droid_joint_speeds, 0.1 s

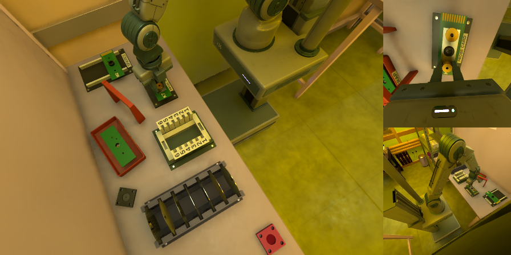R joints 7 24 14 119 -10 37 -88, 487 37 908, 0 -1 -100, -98 -21 0, 23. Torso joints 507. Base. Camera 546 428 1440, -15 -35 -93, -88 47 -4

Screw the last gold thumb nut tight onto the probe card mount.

[-0.36, -0.02, -0.43, 0.00, 0.30, -0.01, 1.61, 1.00, 0.000, 0.000, 0.000, 0.00]
